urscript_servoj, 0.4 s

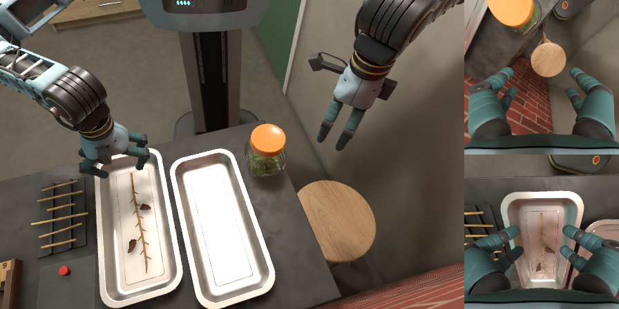R joints 71 51 -72 110 80 -97 -46, 450 -196 79, 1 0 -100, -22 98 0, 58, tips 19 -37 119, 19 37 120, -19 37 120, -19 -37 120. L joints 104 63 -90 111 -80 98 -163, 438 257 189, 0 -1 -100, -84 54 -1, 84, tips 18 50 131, 19 -50 131, -19 -50 131, -19 50 131. Torso joints 615. Base. Camera 771 31 635, -52 2 -86, 5 100 0
servoj([1.2428, 0.8945, -1.2573, 1.9231, 1.3891, -1.6846, -0.8056]) # right
rq_move(123) # right
set_thumb([0.019, -0.037, 0.119]) # right
set_index([0.019, 0.037, 0.120]) # right
set_middle([-0.019, 0.037, 0.120]) # right
set_ring([-0.019, -0.037, 0.120]) # right
servoj([1.8092, 1.0913, -1.5728, 1.9370, -1.3936, 1.7181, -2.8494]) # left
rq_move(64) # left
set_thumb([0.018, 0.050, 0.131]) # left
set_index([0.019, -0.050, 0.131]) # left
set_middle([-0.019, -0.050, 0.131]) # left
set_ring([-0.019, 0.050, 0.131]) # left
set_torso([0.615])
set_base([0.000, 0.000, 0.0000])

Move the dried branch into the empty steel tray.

servoj([1.3348, 0.9704, -1.2059, 2.0571, 1.5260, -1.7807, -0.7347]) # right
rq_move(119) # right
set_thumb([0.019, -0.038, 0.120]) # right
set_index([0.019, 0.038, 0.120]) # right
set_middle([-0.019, 0.038, 0.120]) # right
set_ring([-0.019, -0.038, 0.120]) # right
servoj([1.8088, 1.0907, -1.5730, 1.9361, -1.3941, 1.7177, -2.8500]) # left
